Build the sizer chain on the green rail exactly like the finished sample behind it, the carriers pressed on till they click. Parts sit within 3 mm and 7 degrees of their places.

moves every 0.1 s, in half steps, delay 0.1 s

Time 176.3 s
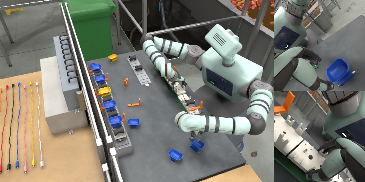C543 R561752528500600503595499533049t513506604i517568605m503568605e515701584 L570744430500600500424500435057t513496604i518426605m503426605e622700412

R501520498509500505500i500468490
R501526498t505549483i501468490
hold
hold
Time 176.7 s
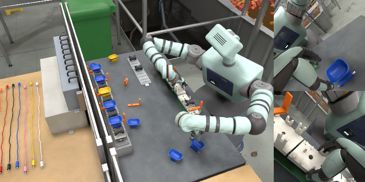C543 R561752527498600506595500533049t514505604i519567605m503567604e514701581 L570744430500600500424500435057t513496604i518426605m503426605e622700412

hold
hold
R499512502506500502500t504553479i498466488m500482495
R499512502509500504500t505554478i498465488
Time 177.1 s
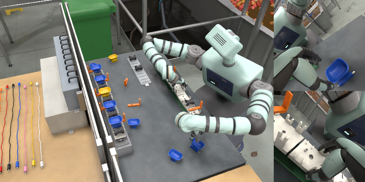C543 R561753527498600508595500532049t514506604i519567605m503568604e514702580 L570744430500600500424500435057t513496604i518426605m503426605e622700412

R499516502507500503500
R499522504
R499524504
hold
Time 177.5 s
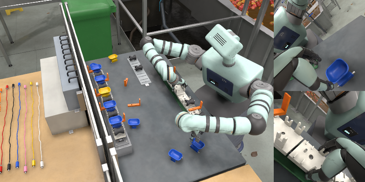C543 R561753527497599511595499532049t514505604i518567605m503567604e514702578 L570744430500600500424500435057t513496604i518426605m503426605e622700412

hold
hold
Le498486506
Le496468511
Le495466513
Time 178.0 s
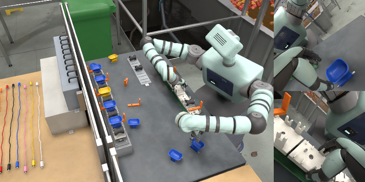C543 R561754527497599511595499533049t514505604i518567605m503567604e514702578 L570744430500600500424500435057t513496604i517426605m503426605e621696413

Le494466515
hold
hold
hold
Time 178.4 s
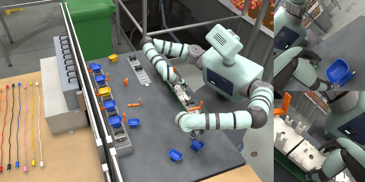C543 R561754527497599511595499533049t514505604i518567605m503567604e514702578 L570744430500600500424500435057t513496604i518426605m503426605e621692415

R499508502t502531495i499481497m500491499 L509510488
R502498501t499500500i500499500m500499500 L517524477
R503498499t500499500i500501500m500501500 L515532482
Rt500499500i500501500m500501500 L508534495
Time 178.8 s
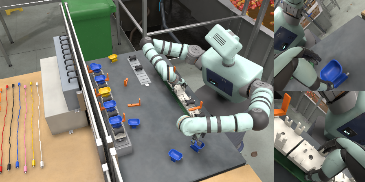C543 R561753527497599511595499533053t513503604i518569605m503569604e514702578 L572749426500600500424500435057t513496604i518426605m503426605e624694413

R502498501t500499500i500501500m500501500 L504528501501500503500
R502494501t500498500i500502500m500502500 L501518503
R502476501t500494499i500508500m500509500
R502456501t500495500i500511500m500512501
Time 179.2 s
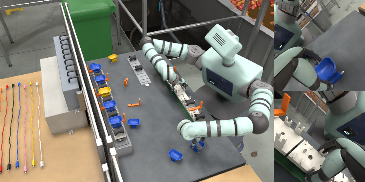C543 R561751527497599511595500532060t514500604i518572605m503572604e514701578 L572754426499600500424500435057t513496604i518426605m503426605e624697412

R504438501t499498500i500507500m500508501 L504498501
R504432501t499501500i500502500m500501500
R502456501t499502500
R502484501t500502500
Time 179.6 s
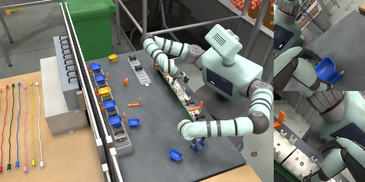C543 R561739527497599511595500532068t513499604i518579605m503579605e515696579 L572753426499600500424500435057t513496604i518426605m503426605e624697412

hold
hold
hold
hold
R486498508500484500500t500508500i500494500m500494500 L504498501498498499500t500493500i500505500m500505500
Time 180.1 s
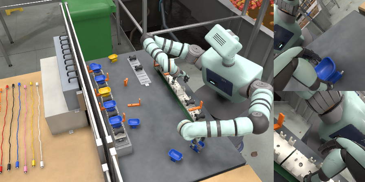C543 R561739527497599511595500532066t513500604i518579605m503578605e515696579 L572754426499600500424500435057t513496604i518426605m503426605e624697412

R470498517498468499500t500513500i500488500m500488500 L504500500
R457496522498454499500t500514500i500488500m500488500e504486501 L504500500i500505500m500505500
R449496528498444499500t500512500i500488500m500488500e505482504 Lt500495500i500505500m500505500
R446494531498440499500t500501500i500499500m501500500e509476505 Lt500496500i500505500m500505500
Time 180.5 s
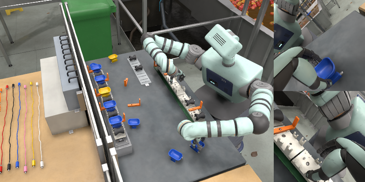C543 R552739532495600508579499561039t513514604i518565605m503565605e516693580 L573754426500600499425499434044t513489604i517432605m503432605e624697412

R444494530498440499500t500507500i500496500m500499500 Lt500496500i500505500m500505500
R444494530500440500500t500502500i500496500m500496500 Lt500499500i500501500m501500500
R444496530500438500500t500503500i500495500m500495500 Lt501491500i500504500m501501500
R444496530498438499500t500502500i500496500m500495500 Lt501483498i500509499m500504499
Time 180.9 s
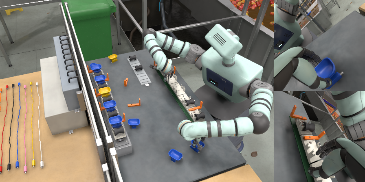C543 R540738537494600504549499587032t513518604i518561605m503563605e519687584 L573754426500600500425499434042t513488604i517434605m503434605e624697412

R443494532498440499500t500504499i500497499m500499500 Lt501479496i500513498m500507498
R443494532500438500500t501512497i500492498m500497499
R444494530500438500500t500499500i500499500m500500501 L501492503t501480495i500515497m500509498
R444494530500438500500t500505500i500496500m500497500 L501470503
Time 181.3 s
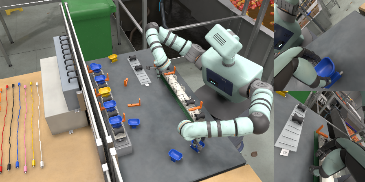C543 R528738544495600500505500600020t513525603i518555604m503559605e525680591 L573754426500600500425500434038t513485604i518435605m503434605e624697412

R443494532500440500500t499495501i500504501m500500501 L500446506500498500500
R441494531502440501500 L502434529500484500500
R442496529502438501500t500496501 L507434556500466500500
R444496530501438498500 L510450576500452500500e526500486
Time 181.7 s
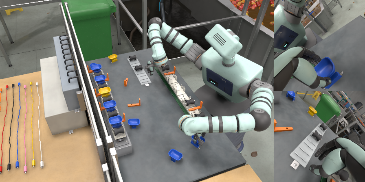C543 R513737551497600498455500589026t513520604i518558605m503559606e530680603 L573741432500600499434499425038t513486604i518435605m503435605e627692412

R444494530501438498500e519548563 L511466585502444501500e530510482
R442494529502438501500e519558563 L511464592502440501500e530508483
R442494529501440503500 L511452592503438499500
R443494532502440501500 L511446592503440499500
